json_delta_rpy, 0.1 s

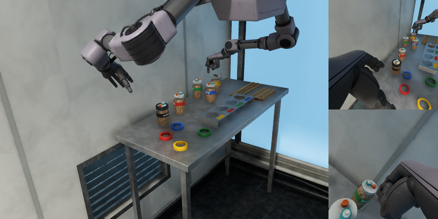R 450 -408 181, 26 11 -96, 95 16 27, 0, tips 23 46 82, 21 51 126, 5 43 77, -11 39 70, -27 37 63. L 351 331 321, -32 -38 -87, -77 64 0, 96, tips 15 12 123, 26 -105 124, 5 -106 125, -16 -106 122, -40 -102 103. Base. Camera -521 1059 687, 63 -67 -39, -75 -66 -7

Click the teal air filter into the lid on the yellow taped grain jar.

{"right": {"position": {"x": 2.7, "y": -7.1, "z": 0.0}}}
